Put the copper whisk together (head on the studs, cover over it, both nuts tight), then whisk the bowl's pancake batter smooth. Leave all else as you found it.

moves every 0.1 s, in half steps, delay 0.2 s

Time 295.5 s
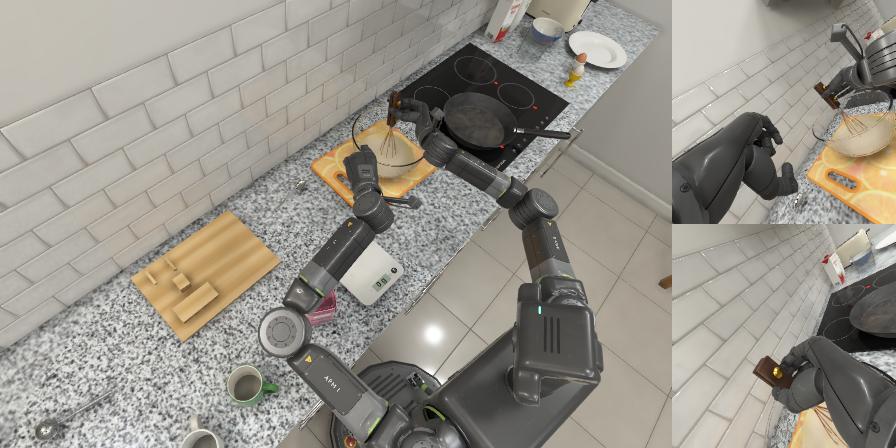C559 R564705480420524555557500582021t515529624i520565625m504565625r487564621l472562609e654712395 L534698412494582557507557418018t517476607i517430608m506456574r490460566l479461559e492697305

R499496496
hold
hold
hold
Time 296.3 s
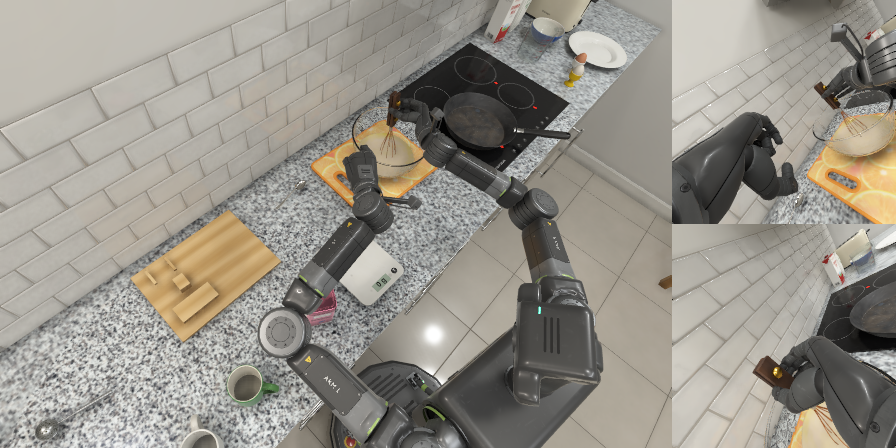C559 R564705480420524555557500582021t515529624i520565625m504565625r487564621l472562609e654712395 L534698412494582557507557418018t517476607i517430608m506456574r490460566l479461559e492697305

hold
hold
hold
hold
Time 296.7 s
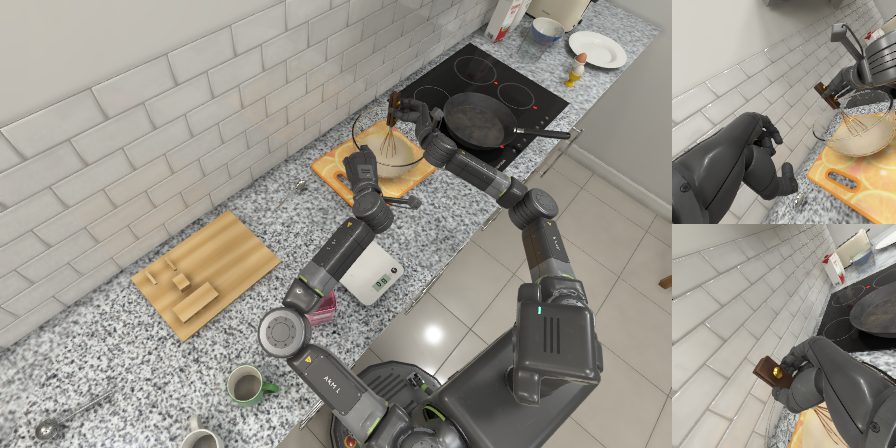C559 R564705480420524555557500582021t515529624i520565625m504565625r487564621l472562609e654712395 L534698412494582557507557418018t517476607i517430608m506456574r490460566l479461559e492697305

hold
hold
R525494453
R550490413
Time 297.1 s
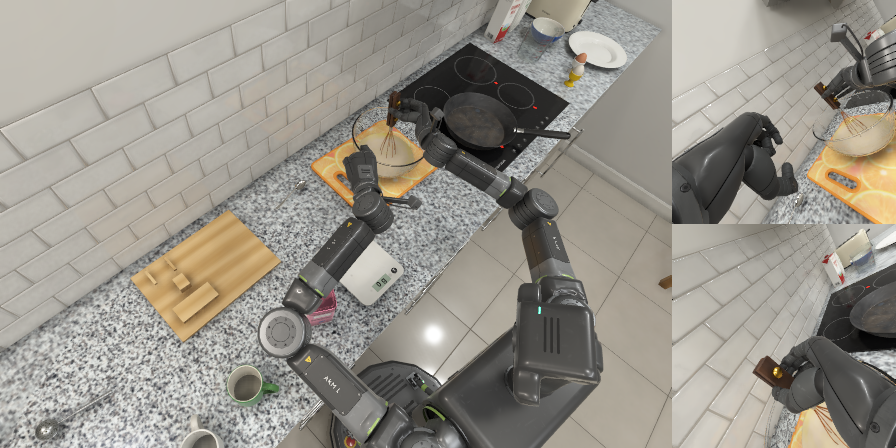C559 R564705480420524555557500582021t515529624i520565625m504565625r487564621l472562609e654712395 L534698412494582557507557418018t517476607i517430608m506456574r490460566l479461559e492697305

R566478410e590494480
R563466440
R552472489
R539486529
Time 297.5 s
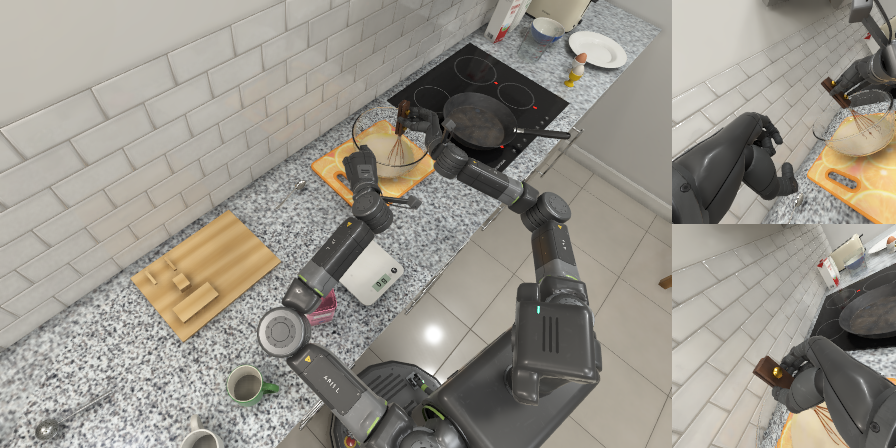C559 R574702467420524556557500582021t515529624i520565625m504565625r487564621l472562609e669711392 L534698412494582557507557418018t517476607i517430608m506456574r490460566l479461559e492697305

R528496557
R520498563
R509494564
R497494562
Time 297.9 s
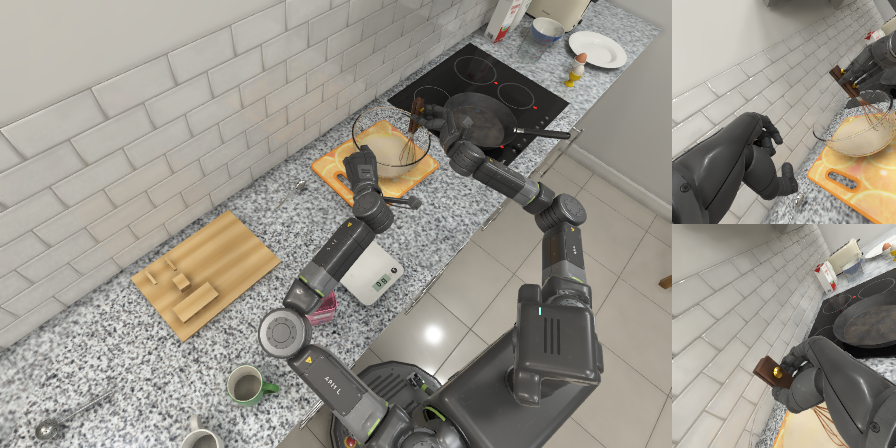C559 R581701473420524555557500582021t515529624i520565625m504565625r487564621l472562609e671710392 L534698412494582557507557418018t517476607i517430608m506456574r490460566l479461559e492697305

R483494560e451490516
R471496558
R460496552
R452496546
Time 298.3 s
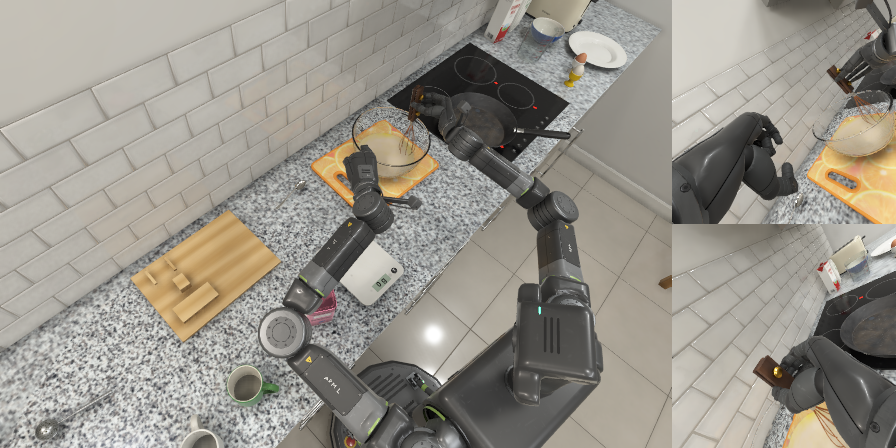C559 R580700486420524555557500582021t515529624i520565625m504565625r487564621l472562609e663709394 L534698412494582557507557418018t517476607i517430608m506456574r490460566l479461559e492697305

R445496535
R440494525
R435496513
R432494504
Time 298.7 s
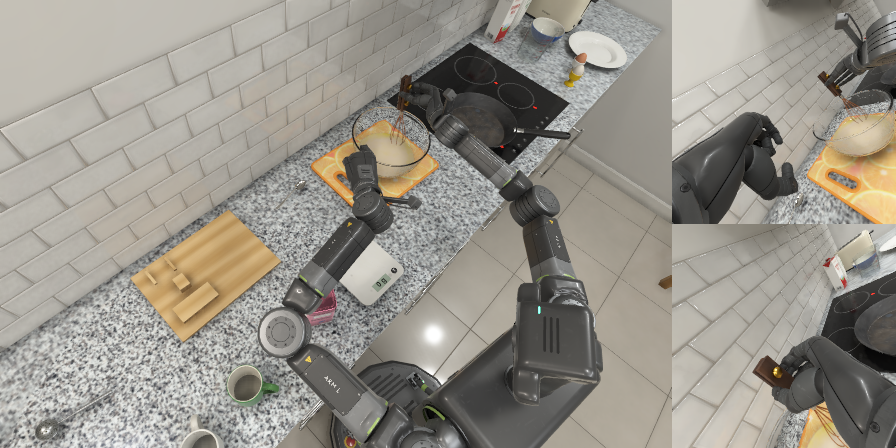C559 R570700495420524555557500582021t515529624i520565625m504565625r487564621l472562609e648708396 L534698412494582557507557418018t517476607i517430608m506456574r490460566l479461559e492697305

R432496491e434488498
R433496479e444490497
R439496468e458496495
R444496457e468502496
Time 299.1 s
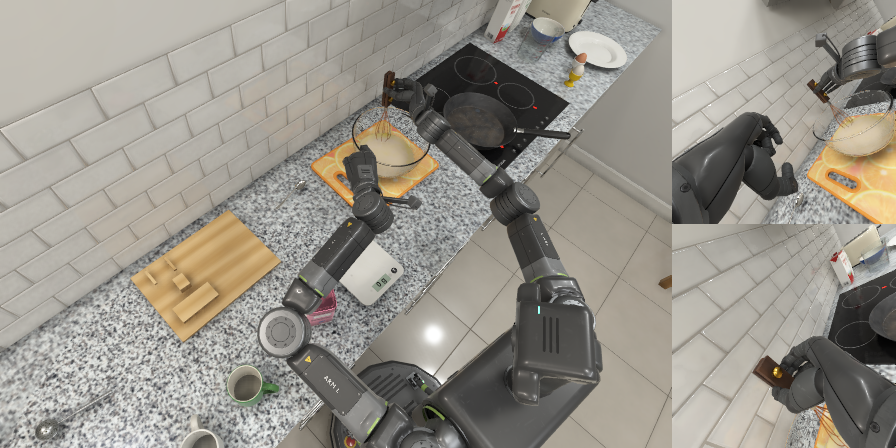C559 R557700496420524555557500582021t515529624i520565625m504565625r487564621l472562609e636706396 L534698412494582557507557418018t517476607i517430608m506456574r490460566l479461559e492697305

R451494449
R462498442
R489510434
R524522432
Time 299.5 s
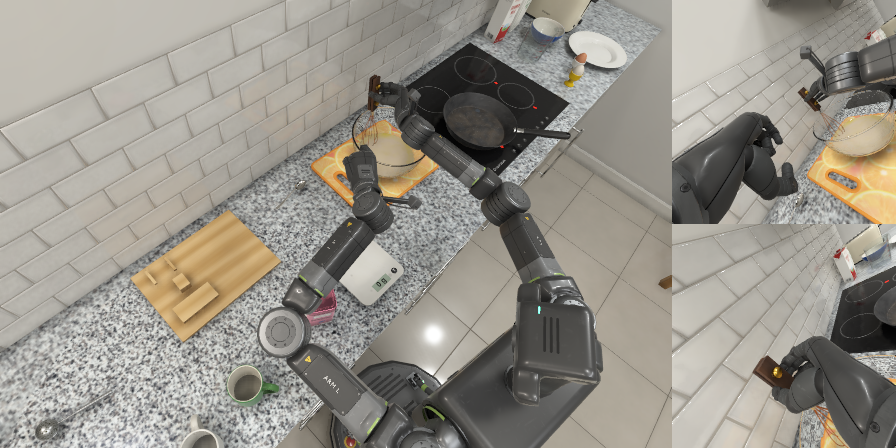C559 R547700488420524555557500582021t515529624i520565625m504565625r487564621l472562609e632707396 L534698412494582557507557418018t517476607i517430608m506456574r490460566l479461559e492697305

R566522445e592524502
R589514459e603514499
R580504458e592508495
R545500449e561506494
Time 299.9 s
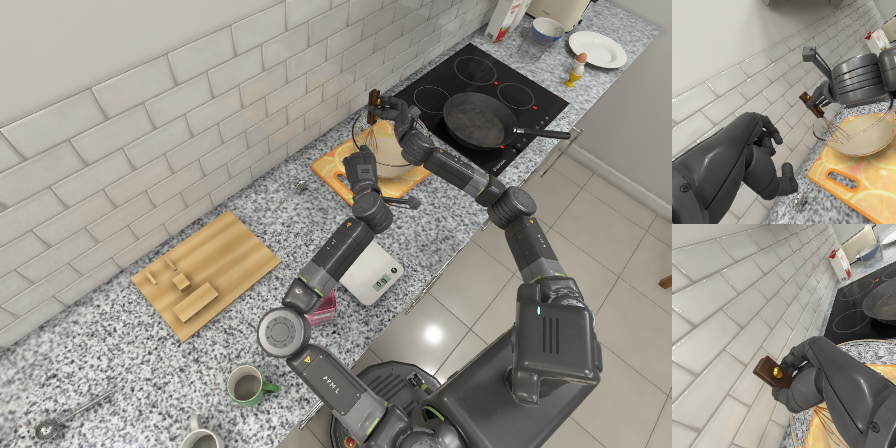C559 R553704477421524556557500582021t515529624i520565625m504565625r487564621l472562609e647712396 L534698412495582557507557418018t517476607i517430608m506456574r490460566l479461559e492697305

R480490452
R427484466
R401476500t502536484r501496499
R415472536e403478503
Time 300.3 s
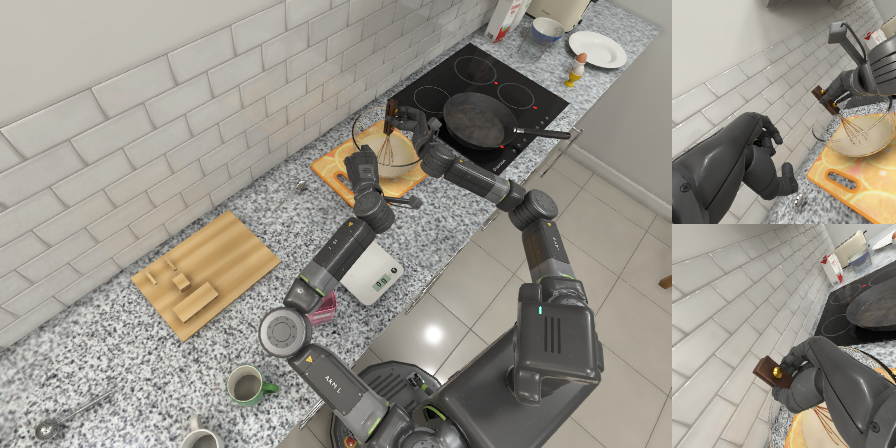C559 R558704469420524555557500582021t515529624i520565625m504565625r487564621l472562609e649713396 L534698412494582557507557418018t517476607i517430608m506456574r490460566l479461559e492697305

R450476558e425474499
R483486566e451478497
R509494566
R522496564
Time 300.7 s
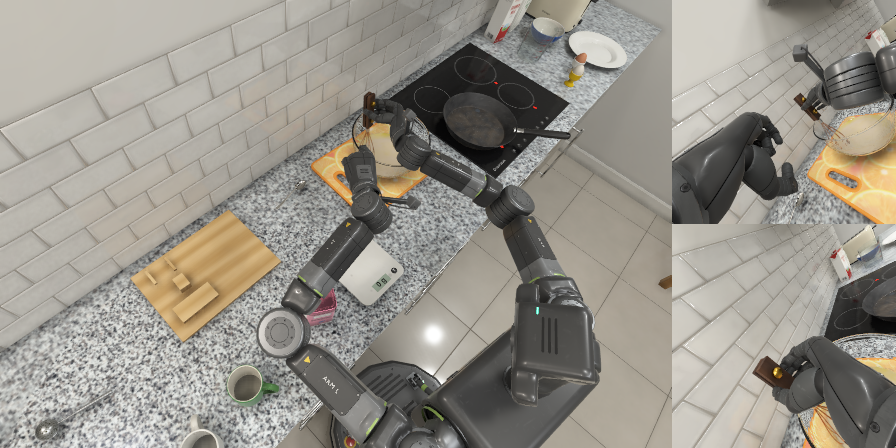C559 R543700476420524555557500582021t514528624i520565625m504565625r488564621l472562609e634709396 L533698412495582557508557418018t517476607i517430608m506456574r490460566l479461559e492697305

R531494560
R539496554
R549496545
R558496537
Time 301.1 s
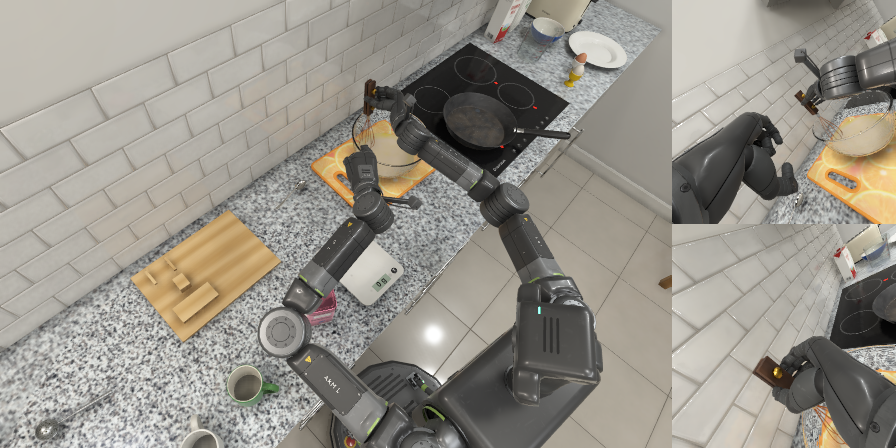C559 R547700489420524555557500582021t514529624i520565625m504565625r488564621l472562609e632707396 L534698412494582557507557418018t517476607i517430608m506456574r490460566l479461559e492697305

R559496525e534494505
R558496516
R553494504
R547494498
